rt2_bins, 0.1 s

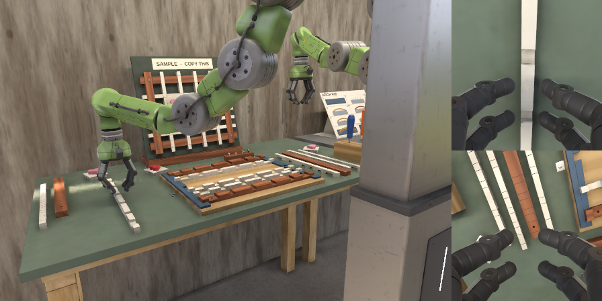R 555 -323 1105, 0 0 -100, 29 96 0, 23, tips 18 -20 146, 18 19 147, -18 19 147, -18 -19 147. L 513 460 895, 0 0 -100, 1 100 0, 22, tips 18 19 147, 18 -19 147, -18 -19 147, -18 19 147. Base. Camera -398 591 1210, 85 -48 -24, -50 -87 -3

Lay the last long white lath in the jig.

0 128 128 128 128 128 128 209 128 128 128 128 128 128 128 128 128 128 128 128 128 128 122 129 128 128 210 128 128 128 128 128 128 128 128 128 128 128 128 128 128 128
